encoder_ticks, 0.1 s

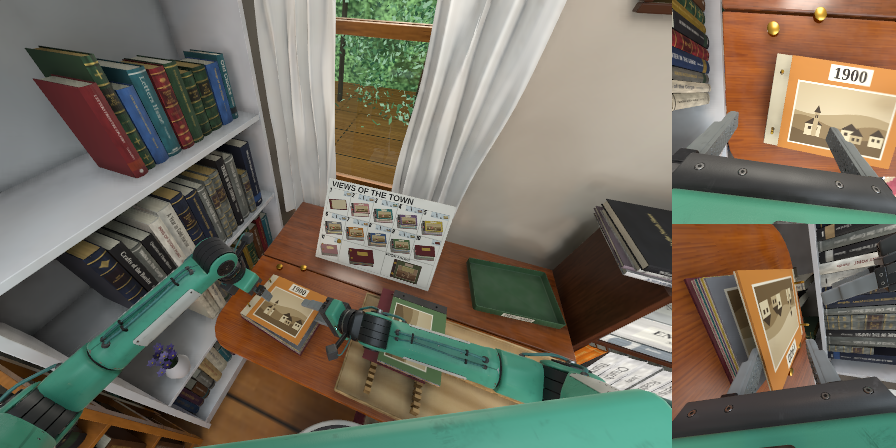R joints 19 33 -66 109 7 -24 -63, 474 44 86, 53 73 -44, 26 36 90, 54. L joints 28 37 -43 110 43 -89 11, 543 210 121, 20 -15 -97, -58 -82 0, 110. Torso joints 737. Base. Head -6 45. Camera 137 21 774, 70 -9 -71, -10 -99 2
2267,2424,1298,3284,2129,1780,1326,54,2369,2464,1560,3294,2536,1031,2176,110,737,0,0,2048,1980,2561

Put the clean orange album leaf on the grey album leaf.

2312,2428,1262,3296,2181,1699,1321,65,2369,2464,1560,3294,2536,1030,2176,110,737,0,0,2048,1979,2563
